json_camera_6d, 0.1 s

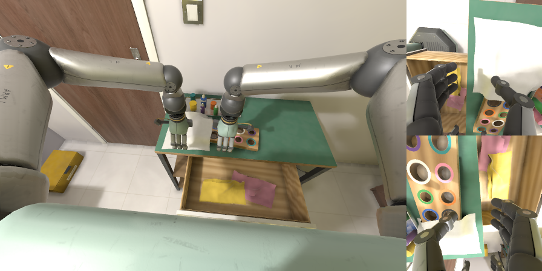R 94 24 678, 0 56 83, -12 82 -56, 64, tips 0 -42 145, 23 40 147, 0 40 147, -23 40 147. L -94 13 695, 1 56 83, 10 -82 56, 64, tips 0 42 145, 23 -40 146, 0 -40 147, -23 -40 147. Base. Head 5 56. Camera 1490, 0 -56 -83
{"right": {"position": [0.094, 0.024, 0.678], "rotation": [0.993, 0.100, -0.067, -0.120, 0.819, -0.561], "gripper": 0.064, "thumb": [0.000, -0.042, 0.145], "index": [0.023, 0.040, 0.147], "middle": [0.000, 0.040, 0.147], "ring": [-0.023, 0.040, 0.147]}, "left": {"position": [-0.094, 0.013, 0.695], "rotation": [-0.995, -0.082, 0.065, 0.104, -0.823, 0.558], "gripper": 0.064, "thumb": [0.000, 0.042, 0.145], "index": [0.023, -0.040, 0.146], "middle": [0.000, -0.040, 0.147], "ring": [-0.023, -0.040, 0.147]}, "base": [0.000, 0.000, 0.000], "head": [0.088, 0.977]}

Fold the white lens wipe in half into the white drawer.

{"right": {"position": [0.069, -0.006, 0.693], "rotation": [0.992, 0.108, -0.068, -0.127, 0.823, -0.554], "gripper": 0.065, "thumb": [0.000, -0.042, 0.145], "index": [0.023, 0.040, 0.147], "middle": [0.000, 0.041, 0.147], "ring": [-0.023, 0.040, 0.147]}, "left": {"position": [-0.119, -0.017, 0.712], "rotation": [-0.995, -0.084, 0.062, 0.104, -0.824, 0.556], "gripper": 0.065, "thumb": [0.000, 0.042, 0.145], "index": [0.023, -0.041, 0.146], "middle": [0.000, -0.041, 0.147], "ring": [-0.023, -0.040, 0.147]}, "base": [0.000, 0.000, 0.000], "head": [0.088, 0.977]}
